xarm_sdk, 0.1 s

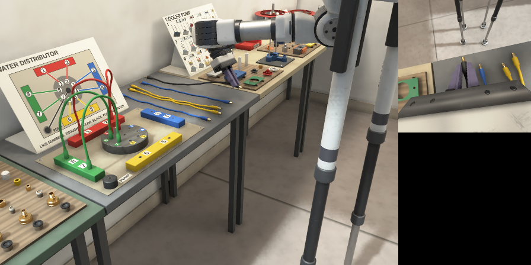R 663 -79 73, -62 -6 -78, -18 98 7, 12. Base. Camera -303 1047 641, 64 -61 -47, -70 -72 -2
arm.set_servo_cartesian([662.8, -79.4, 73.1, 174.8, -38.4, -166.1])
arm.set_gripper_position(94)
base.move(0.0, 0.0, 0.0)

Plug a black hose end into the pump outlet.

arm.set_servo_cartesian([667.1, -74.0, 98.2, 169.0, -30.2, -164.8])
arm.set_gripper_position(0)
base.move(0.1, 0.0, 0.0)
